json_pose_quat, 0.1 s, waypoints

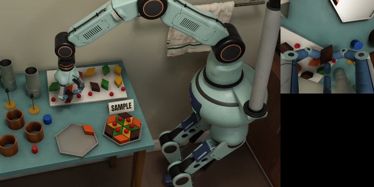R 583 -40 82, 1 0 -100, 100 2 1, 31, tips 0 -27 133, 19 11 132, -19 11 132. Base. Camera 638 1125 1248, -21 -68 -70, -97 22 8
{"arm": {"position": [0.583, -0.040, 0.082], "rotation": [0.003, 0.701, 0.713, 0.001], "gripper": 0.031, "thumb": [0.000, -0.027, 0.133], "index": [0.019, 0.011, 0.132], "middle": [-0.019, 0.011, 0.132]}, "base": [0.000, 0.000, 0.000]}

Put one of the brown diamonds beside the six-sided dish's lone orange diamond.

{"arm": {"position": [0.552, 0.056, 0.082], "rotation": [0.000, 0.762, 0.648, 0.001], "gripper": 0.016, "thumb": [0.000, -0.023, 0.131], "index": [0.018, 0.007, 0.131], "middle": [-0.018, 0.008, 0.131]}, "base": [-0.001, 0.000, 0.000]}
